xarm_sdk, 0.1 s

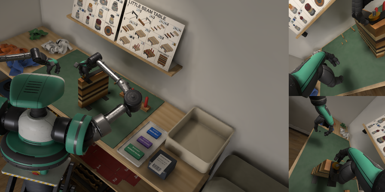R 528 -55 1080, 0 -1 -100, 72 69 -1, 41, tips 15 17 124, 24 73 125, 7 73 125, -10 40 64, -22 40 57. L 541 151 1030, 1 0 -100, -95 32 0, 39, tips 15 -20 124, 24 -74 126, 6 -74 125, -10 -40 66, -22 -39 59. Base. Camera -799 -521 2232, 74 5 -67, 19 -97 14
right.set_servo_cartesian([528.4, -55.2, 1080.0, -179.7, 0.4, 133.8])
right.set_gripper_position(364)
right.move_thumb(14.6, 17.1, 123.9)
right.move_index(24.0, 72.9, 124.8)
right.move_middle(6.6, 73.5, 124.9)
right.move_ring(-10.0, 40.4, 64.3)
right.move_little(-22.1, 40.1, 57.2)
left.set_servo_cartesian([540.9, 151.5, 1030.2, -179.8, 0.2, -108.4])
left.set_gripper_position(349)
left.move_thumb(15.2, -19.8, 124.4)
left.move_index(23.9, -74.0, 125.7)
left.move_middle(6.4, -74.4, 125.2)
left.move_ring(-9.7, -40.5, 66.1)
left.move_little(-21.6, -38.9, 59.3)
base.move(0.0, 0.0, 0.0)

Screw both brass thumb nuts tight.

right.set_servo_cartesian([528.2, -55.2, 1078.9, -179.7, 0.4, 133.9])
right.set_gripper_position(357)
right.move_thumb(15.7, 18.1, 125.2)
right.move_index(24.0, 72.7, 124.9)
right.move_middle(6.8, 72.7, 124.9)
right.move_ring(-10.0, 40.4, 65.9)
right.move_little(-20.9, 39.9, 58.9)
left.set_servo_cartesian([541.0, 151.4, 1030.1, -179.8, 0.2, -108.4])
left.set_gripper_position(346)
left.move_thumb(15.3, -19.6, 124.4)
left.move_index(23.9, -74.1, 125.6)
left.move_middle(6.4, -74.4, 125.1)
left.move_ring(-9.7, -40.5, 66.2)
left.move_little(-20.9, -39.5, 59.5)
base.move(0.1, 0.0, 0.0)
